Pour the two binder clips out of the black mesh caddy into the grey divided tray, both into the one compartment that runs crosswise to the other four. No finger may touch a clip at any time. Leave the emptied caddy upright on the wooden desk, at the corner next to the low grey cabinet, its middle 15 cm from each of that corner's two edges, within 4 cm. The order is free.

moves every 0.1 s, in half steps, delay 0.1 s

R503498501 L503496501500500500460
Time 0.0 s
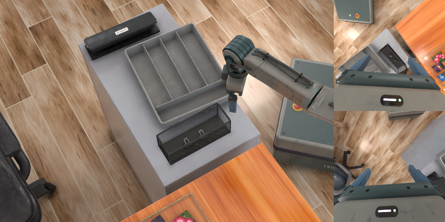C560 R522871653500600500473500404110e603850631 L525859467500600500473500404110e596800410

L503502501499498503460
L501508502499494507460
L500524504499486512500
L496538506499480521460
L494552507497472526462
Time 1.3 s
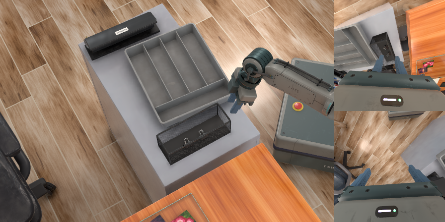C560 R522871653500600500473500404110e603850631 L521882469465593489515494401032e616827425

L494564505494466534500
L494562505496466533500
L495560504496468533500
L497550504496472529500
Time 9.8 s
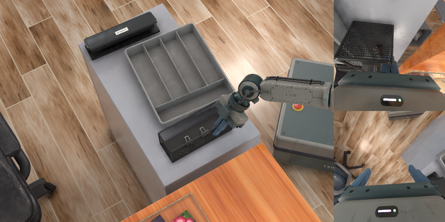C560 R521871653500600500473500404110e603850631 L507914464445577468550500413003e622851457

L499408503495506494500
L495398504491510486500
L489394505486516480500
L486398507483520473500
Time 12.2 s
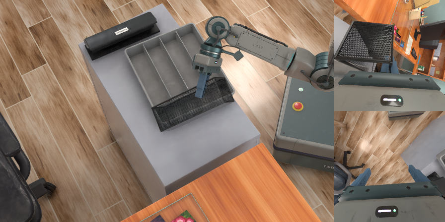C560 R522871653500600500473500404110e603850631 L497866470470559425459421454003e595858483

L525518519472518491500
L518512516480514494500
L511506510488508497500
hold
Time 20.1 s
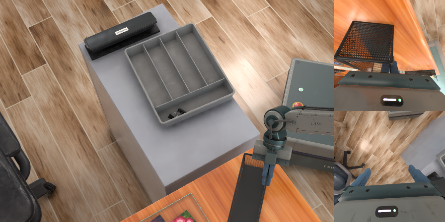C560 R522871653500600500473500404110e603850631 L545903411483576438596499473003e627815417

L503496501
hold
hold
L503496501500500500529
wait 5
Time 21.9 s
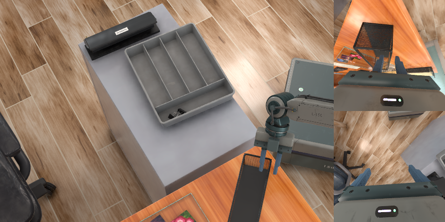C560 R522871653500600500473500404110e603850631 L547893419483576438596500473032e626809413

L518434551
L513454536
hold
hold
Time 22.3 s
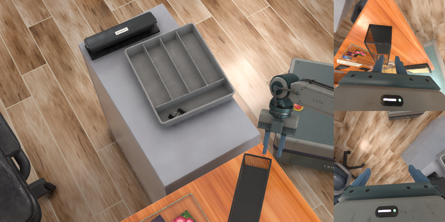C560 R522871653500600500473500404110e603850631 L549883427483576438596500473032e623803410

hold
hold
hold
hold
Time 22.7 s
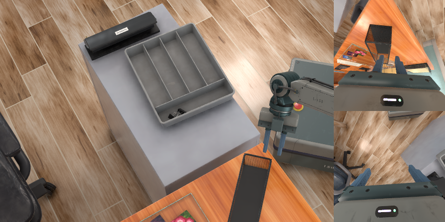C560 R522871653500600500473500404110e603850631 L549882428483576438596500473032e622802409

hold
hold
hold
hold
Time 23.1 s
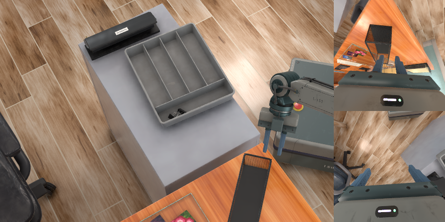C560 R522871653500600500473500404110e603850631 L549882428483576438596500473032e622802409

done
